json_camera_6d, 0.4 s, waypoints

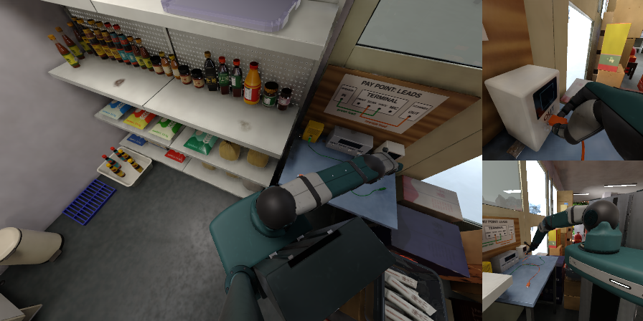R 842 17 942, 21 -14 97, 95 25 -17, 3, tips 14 36 123, 15 62 126, 6 45 63. Base. Camera 866, 0 -51 -86
{"arm": {"position": [0.842, 0.017, 0.942], "rotation": [0.214, -0.959, -0.185, 0.954, 0.246, -0.173], "gripper": 0.003, "thumb": [0.014, 0.036, 0.123], "index": [0.015, 0.062, 0.126], "middle": [0.006, 0.045, 0.063]}, "base": [0.000, 0.000, 0.000]}

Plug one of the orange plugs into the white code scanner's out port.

{"arm": {"position": [0.842, 0.012, 0.946], "rotation": [0.203, -0.962, -0.184, 0.956, 0.235, -0.177], "gripper": 0.000, "thumb": [0.018, 0.059, 0.113], "index": [0.020, 0.034, 0.114], "middle": [0.006, 0.045, 0.063]}, "base": [0.000, 0.000, 0.001]}
